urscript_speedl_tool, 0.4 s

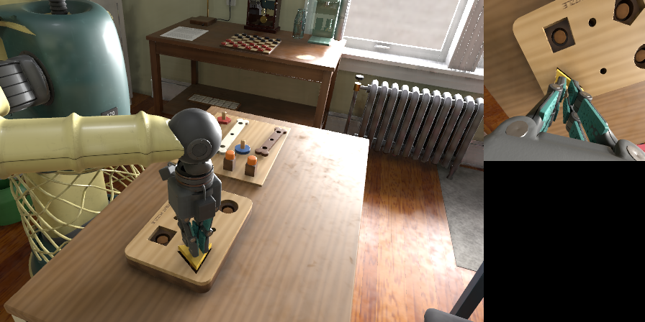R -58 512 485, 0 100 0, 85 0 53, 8. Camera 597, 3 55 83, 100 -6 0

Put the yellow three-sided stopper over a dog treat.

speedl(in_tool([0.001, 0.001, 0.021, 0.00, 0.00, -0.02]), a=5)
rq_move(255)
